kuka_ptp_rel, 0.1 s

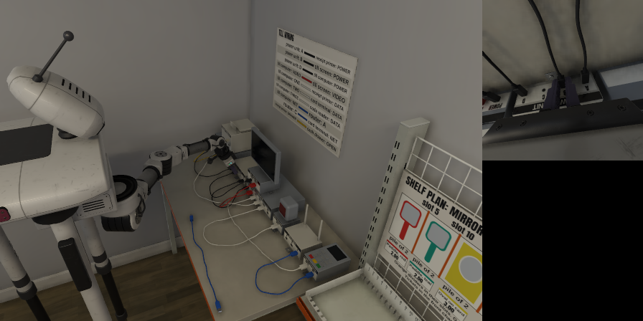R joints -65 84 98 41 -103 -58 29, 822 490 833, 42 0 -91, 1 100 1, 12. Torso joints 662. Base. Camera 280 -862 1850, 33 77 -55, 92 -39 0

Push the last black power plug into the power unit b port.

PTP_REL {A1 -0.08, A2 0.00, A3 0.00, A4 0.10, A5 0.04, A6 0.01, A7 -0.03}
GRIP(27.2)
